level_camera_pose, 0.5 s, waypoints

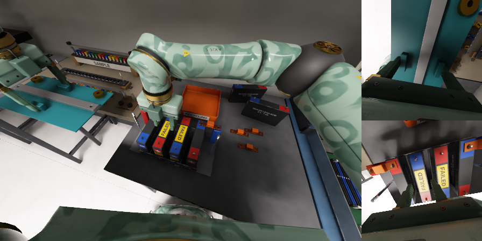R -53 327 231, 0 100 0, 95 0 -31, 46. L -395 246 283, 0 100 0, 31 0 95, 99. Base. Head 4 53. Camera 453, 0 80 60, 100 0 0
R487582308500600500595500469046 L401561321500600500531500595099 B500500500 E500500

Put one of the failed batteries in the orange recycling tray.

R487593308500600499595500469046 L401561321500600501531500595089
